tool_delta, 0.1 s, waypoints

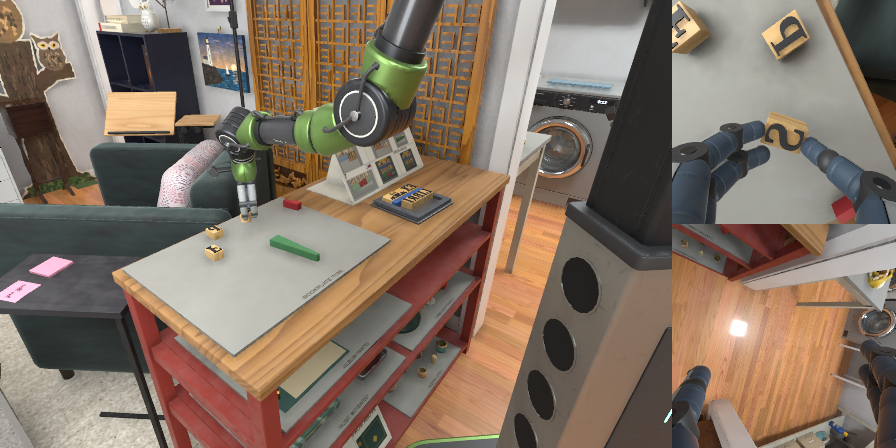R 687 305 930, 15 78 60, 18 -62 76, 126, tips 0 -75 146, 12 74 147, -12 74 147. L -221 455 907, 0 100 2, -22 -2 97, 28, tips 0 23 145, 12 -25 147, -12 -19 145. Base. Camera 527, 0 48 88, 100 0 0

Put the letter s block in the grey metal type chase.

R500500500499501500500i500500500m500500500 L427500496500498544498t500499500i500504499m500498501 B500500500
